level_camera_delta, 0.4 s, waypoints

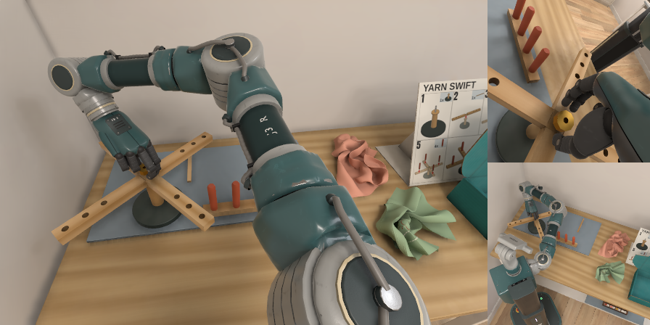R -232 393 402, -1 100 -1, 79 0 -61, 40, tips 15 19 125, 24 75 126, 6 74 126, -10 40 66, -21 39 59. Base. Head -58 43. Camera 557, 0 69 73, 100 0 0

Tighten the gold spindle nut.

R501500500501499499491t500507500i500494500m500493500l500500500 B500500500
